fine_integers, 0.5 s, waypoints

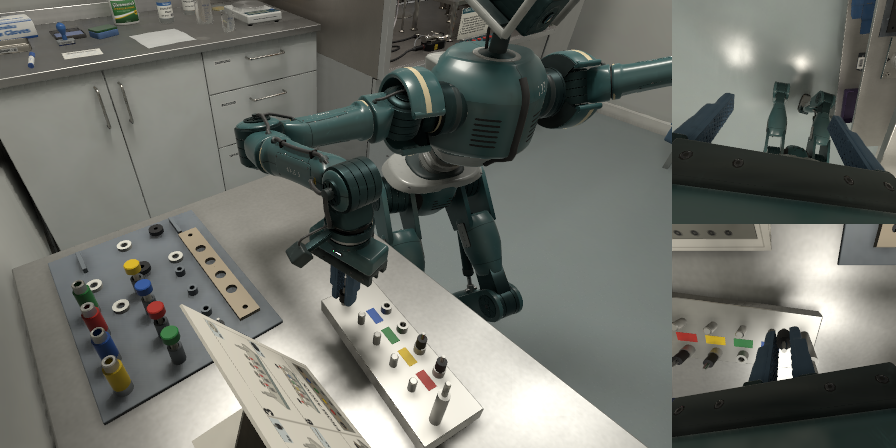R 371 -477 103, 0 -1 -100, -86 -51 1, 15. L 377 177 289, 0 0 -100, 0 -100 0, 110. Base. Camera 775 -654 606, -72 28 -63, 35 94 3
37148,-47727,10305,27221,-15495,7,1460,37693,17715,28931,-31411,-2,-24,11000,0,0,0

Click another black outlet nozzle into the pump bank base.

41511,-39405,9010,27502,-15159,33,0,37696,17723,28928,-31417,-2,-21,11000,0,6,-1
